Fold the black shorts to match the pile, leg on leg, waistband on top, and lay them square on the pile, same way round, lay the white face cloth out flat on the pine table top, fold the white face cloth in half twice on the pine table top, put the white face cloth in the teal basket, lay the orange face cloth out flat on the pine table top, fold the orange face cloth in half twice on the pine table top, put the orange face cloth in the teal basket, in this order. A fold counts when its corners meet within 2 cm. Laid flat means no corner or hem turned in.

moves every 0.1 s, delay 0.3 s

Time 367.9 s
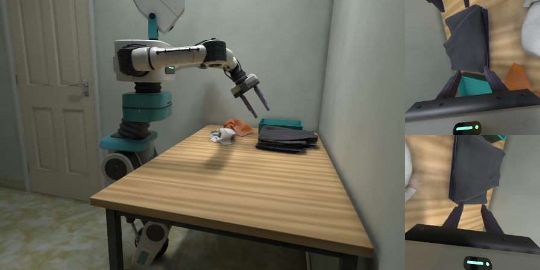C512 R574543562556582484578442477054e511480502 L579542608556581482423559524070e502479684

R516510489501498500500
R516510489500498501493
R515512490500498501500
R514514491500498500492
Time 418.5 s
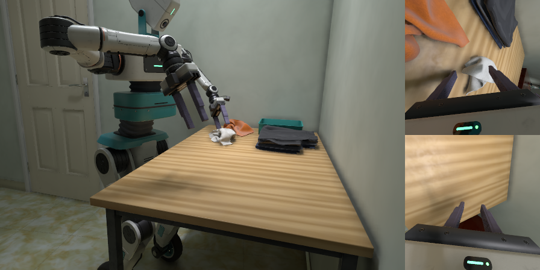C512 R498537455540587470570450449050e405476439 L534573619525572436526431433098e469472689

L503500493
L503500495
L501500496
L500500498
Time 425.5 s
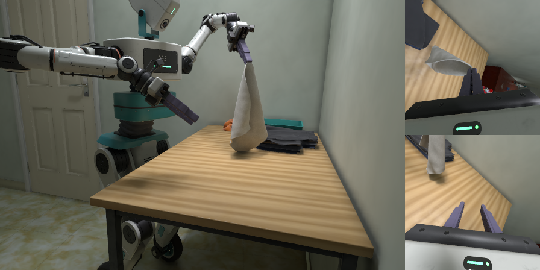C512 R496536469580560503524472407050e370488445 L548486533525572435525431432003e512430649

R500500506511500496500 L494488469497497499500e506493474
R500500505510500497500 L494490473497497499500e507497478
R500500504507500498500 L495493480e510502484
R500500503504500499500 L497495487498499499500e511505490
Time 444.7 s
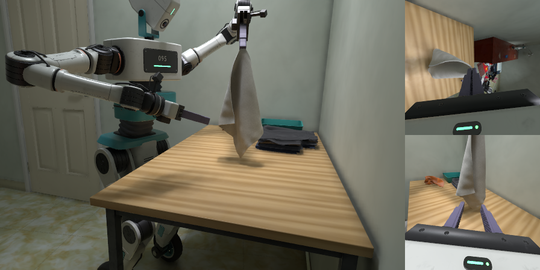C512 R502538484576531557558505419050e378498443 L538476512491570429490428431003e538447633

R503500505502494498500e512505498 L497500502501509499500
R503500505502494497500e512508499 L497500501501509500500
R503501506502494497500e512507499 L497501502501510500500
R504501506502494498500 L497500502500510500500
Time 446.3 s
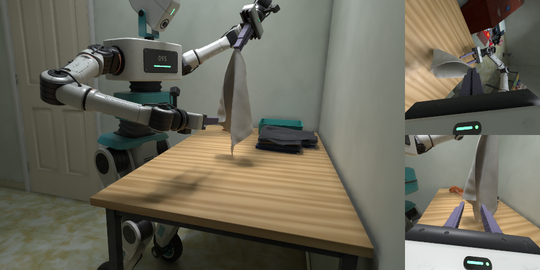C512 R509539493553513584584503447050e401510442 L533476516455572447453431445003e543452619

R503500503501496499500 L498500501501506499500
R503500503501497499500 L498500500500506500500
R502500503501497499500 L499500501500505500500
R502501503501497499500 L499500501500504500500
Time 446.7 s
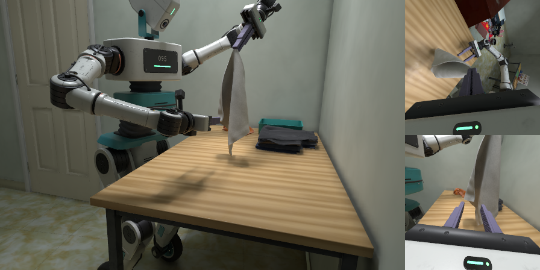C512 R510539495546509588589501454050e407512443 L532476516450573453447431451003e544453615

R501501503501497499500 L499500501500504500500
R501500502501498499500 L499500501501504500500
R501500502501498499500 L499500501501503500500
L499500500500502500500
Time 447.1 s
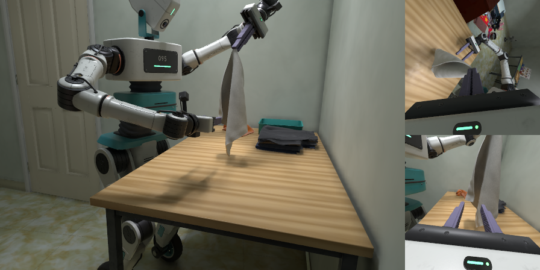C512 R511539497542507591591501458050e411514443 L531476517447573457443431455003e544453612

R501500501
R501500501500499500500 L500500501500501500500
hold
hold
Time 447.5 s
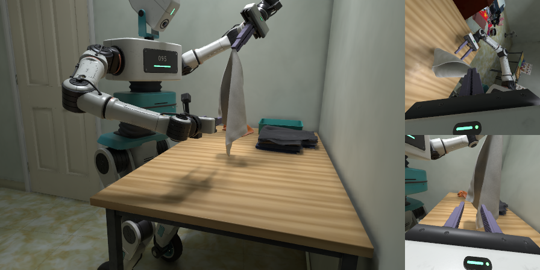C512 R511540498539505592592500461050e413515444 L531476517445573460441432457003e544453610

hold
hold
hold
hold
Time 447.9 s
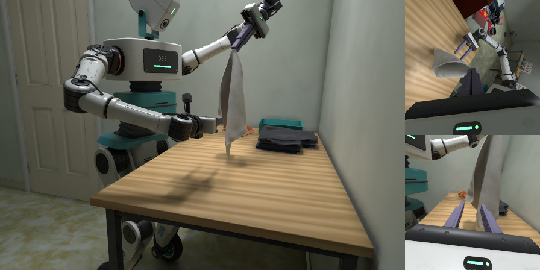C512 R512540498538505592592500462050e414515444 L531476517444573461440432458003e544453610

hold
hold
hold
hold
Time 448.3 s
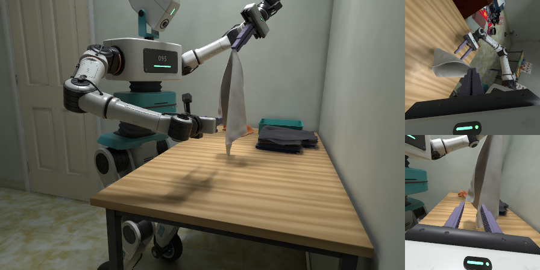C512 R512539498538505592592500462050e414515444 L531476517444573461440432458003e544453610

hold
hold
hold
hold
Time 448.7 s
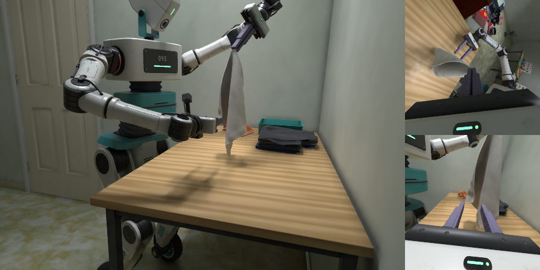C512 R512539498538505592592500461050e414515444 L531476517444573461440432458003e544453610

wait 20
R500500502
R502500504
R503501507500499500500
R504501511500498500496
R505501514500497500500
R507500516500497500493
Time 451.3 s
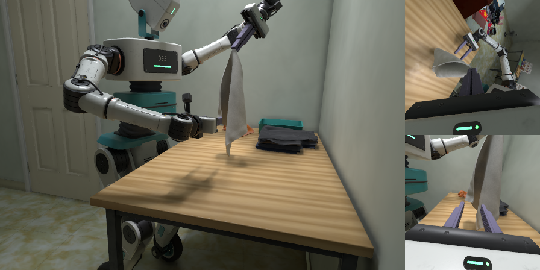C512 R512540499539505592592500461050e414515444 L531476517444573461440432458003e544453610

R507501518500497500500
R507501519
R506501519500498500500e511500503
R506501519500498500497
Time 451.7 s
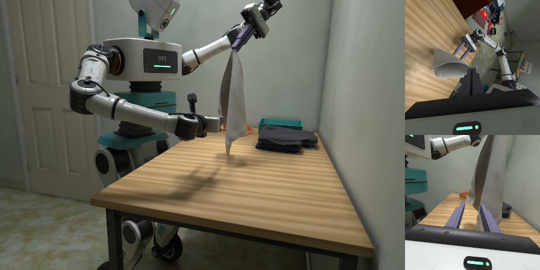C512 R514540504535505594594500465043e419516446 L531476517444573461440432458003e544453610

R506501518500498500500
R505501517500498500500
R504501515
R503501512500499500500
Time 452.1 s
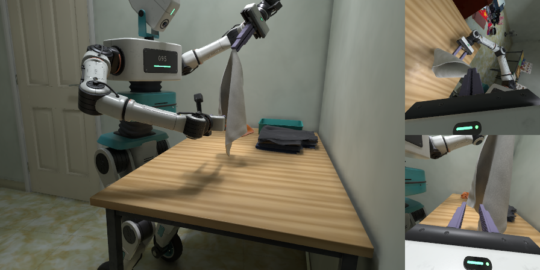C512 R517540513531505595595500468040e424517447 L531476517444573461440432458003e544453610

R503500509
R502500506
hold
hold
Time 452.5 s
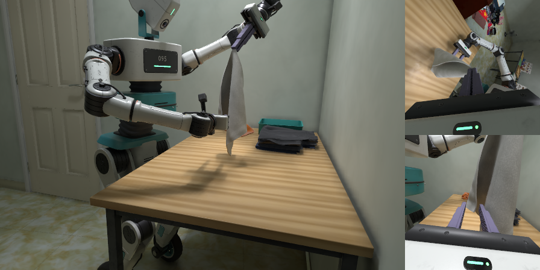C512 R519541519529505596596500471040e427518449 L531476517444573461440432458003e544453610

R500500500500500500486
hold
hold
hold
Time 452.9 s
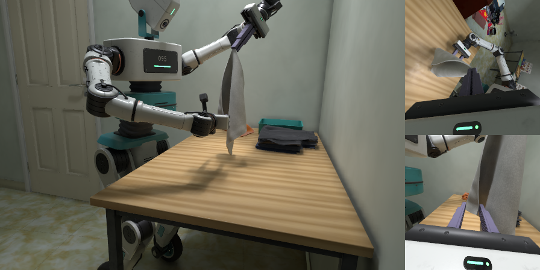C512 R520541521529505596596500471040e428519450 L531476517444573461440432458003e544453610

hold
hold
R500500500500500500487
hold
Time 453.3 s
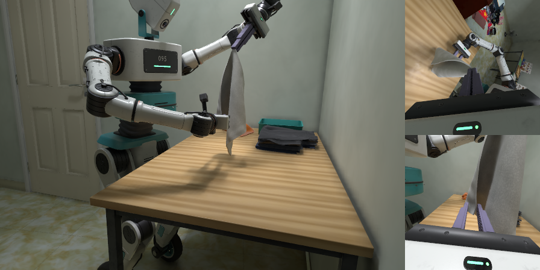C512 R520541521529505596596500471026e428519450 L531476517444573461440432458003e544453610

R500500500500500500494
R500500500500500500494
R500500500500500500495
hold
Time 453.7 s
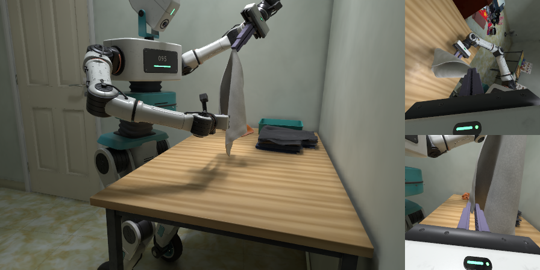C512 R520541521529505596596500471013e428519450 L531476517444573461440432458003e544453610

hold
hold
hold
hold
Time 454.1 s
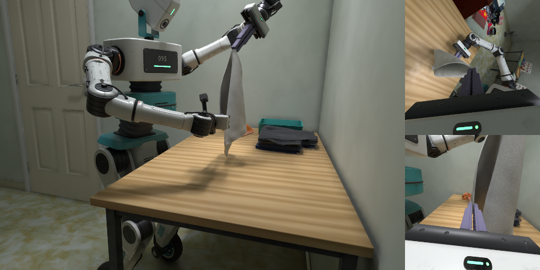C512 R520541521529505596596500471003e428519450 L531476517444573461440432458003e544453610

hold
hold
hold
hold
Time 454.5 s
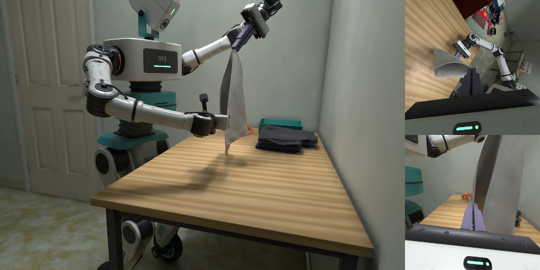C512 R520541521529505596596500471003e428519450 L531476517444573461440432458003e544453610

hold
hold
hold
hold
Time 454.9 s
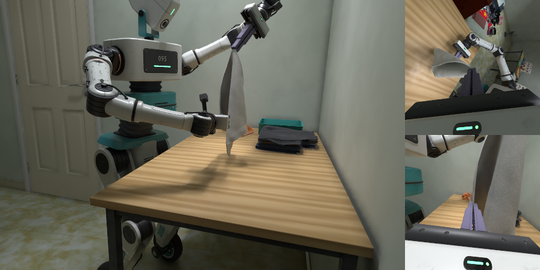C512 R520541521529505596596500471003e428519450 L531476517444573461440432458003e544453610

hold
hold
hold
hold
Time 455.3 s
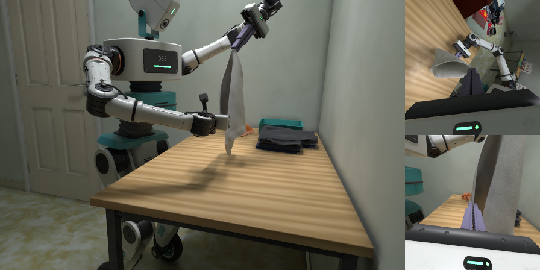C512 R520541521529505596596500471003e428519450 L531476517444573461440432458003e544453610

hold
hold
hold
hold
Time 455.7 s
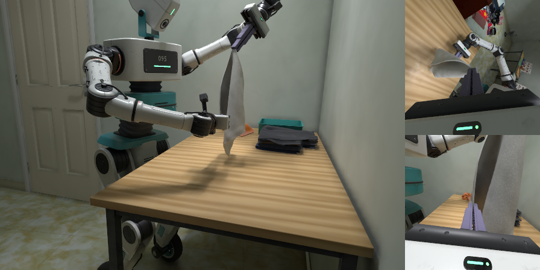C512 R520541521529505596596500471003e428519450 L531476517444573461440432458003e544453610

hold
hold
hold
hold
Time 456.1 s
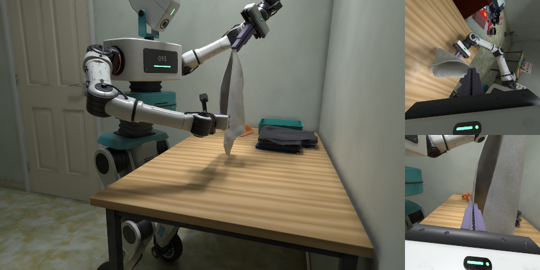C512 R520541521529505596596500471003e428519450 L531476517444573461440432458003e544453610

hold
hold
hold
hold
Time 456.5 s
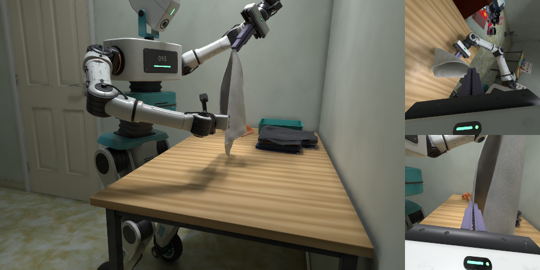C512 R520541521529505596596500471003e428519450 L531476517444573461440432458003e544453610

hold
hold
hold
hold
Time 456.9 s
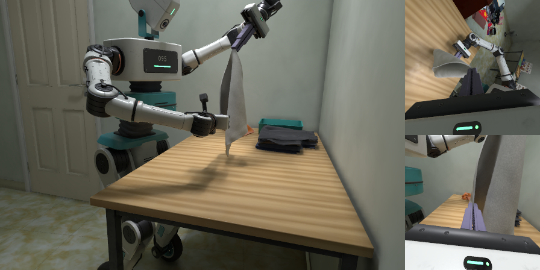C512 R520541521529505596596500471003e428519450 L531476517444573461440432458003e544453610

hold
hold
R500500499499500500500 L501500499
R500499497498500499500 L502500499500499500500
